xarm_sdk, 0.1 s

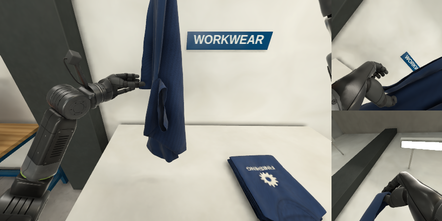R 528 -15 971, 74 62 -26, 23 13 96, 0, tips 16 38 125, 21 50 126, 5 49 125, -12 47 122, -28 49 109. L 563 98 566, 38 -92 -7, -92 -38 0, 67, tips 15 -6 124, 21 -88 125, 4 -88 125, -13 -88 122, -27 -91 108. Base. Head 0 29. Camera 84 0 708, 88 0 -48, 0 -100 0
right.set_servo_cartesian([528.0, -15.0, 970.8, 105.0, -2.8, 129.1])
right.set_gripper_position(0)
right.move_thumb(15.6, 37.8, 125.0)
right.move_index(21.2, 50.1, 125.6)
right.move_middle(4.8, 49.3, 125.3)
right.move_ring(-12.3, 46.6, 121.9)
right.move_little(-28.0, 49.0, 109.4)
left.set_servo_cartesian([563.3, 98.1, 565.7, 179.7, -86.1, -67.1])
left.set_gripper_position(597)
left.move_thumb(15.5, -5.6, 124.4)
left.move_index(20.9, -88.1, 125.4)
left.move_middle(4.2, -88.1, 125.2)
left.move_ring(-12.6, -88.5, 121.8)
left.move_little(-27.1, -90.7, 108.5)
base.move(0.0, 0.0, 0.0)
head.move(-0.1, 28.7)

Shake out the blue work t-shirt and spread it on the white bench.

right.set_servo_cartesian([527.4, -15.8, 971.3, 104.9, -2.8, 129.1])
right.move_thumb(18.9, 70.4, 109.5)
right.move_index(19.1, 31.1, 116.8)
right.move_middle(5.0, 40.7, 120.7)
right.move_ring(-12.3, 47.3, 121.9)
right.move_little(-27.6, 49.4, 109.4)
left.set_servo_cartesian([571.9, 74.0, 565.4, 180.0, -86.1, -67.2])
left.set_gripper_position(600)
left.move_thumb(15.4, -5.4, 124.3)
left.move_index(21.0, -88.4, 125.4)
left.move_middle(4.2, -88.7, 125.2)
left.move_ring(-12.6, -88.3, 121.8)
base.move(0.1, 0.1, 0.0)
